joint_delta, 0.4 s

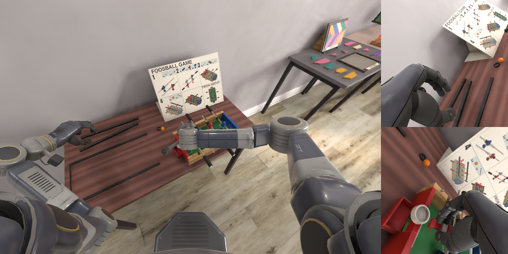R joints 12 66 -104 88 23 -73 63, 494 11 86, 13 -27 -95, 91 42 0, 10, tips 15 33 124, 27 55 124, 7 61 124, -9 40 61, -20 38 55. L joints 60 20 -4 100 57 -91 -55, 440 419 200, 37 -12 -92, -88 27 -39, 29, tips 14 -25 124, 24 -69 126, 7 -68 125, -10 -40 66, -22 -39 60. Torso joints 648. Base. Head 0 53. Camera 108 1 701, 60 0 -80, 0 -100 0

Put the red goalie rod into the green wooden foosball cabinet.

R500487498491497522498490t504533484i494484493m498485493r500500500l500500500 L500500500500500500500501t500500500i500500500m500501500r500500500l500500500 B500500500
